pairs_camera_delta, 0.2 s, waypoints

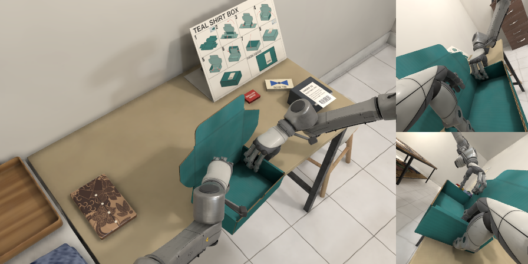R 193 116 1348, -38 76 53, -73 11 -67, 21, tips 14 22 136, 24 56 133, 6 61 134, -11 64 131. L 73 150 1197, 3 37 93, -22 91 -35, 84, tips 8 13 132, 25 -86 135, 6 -87 136, -11 -87 132. Base. Camera 1148, 1 -64 -77

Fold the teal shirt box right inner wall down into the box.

R: position x=-7 y=+13 z=-2 rotation rx=-1.1 ry=-0.8 rz=-0.1 grip=-21 thumb thumb_x=+4 thumb_y=+27 thumb_z=-5 index index_x=+0 index_y=+0 index_z=+0 middle middle_x=+0 middle_y=+0 middle_z=+0 ring ring_x=+0 ring_y=+0 ring_z=+0 | L: position x=+34 y=-9 z=+13 rotation rx=+3.3 ry=-4.0 rz=-8.7 grip=-14 thumb thumb_x=+8 thumb_y=-51 thumb_z=-3 index index_x=+0 index_y=+0 index_z=+0 middle middle_x=+1 middle_y=+0 middle_z=+0 ring ring_x=+0 ring_y=-1 ring_z=+0 | base forward=+0 left=+0 turn_left=+0.0
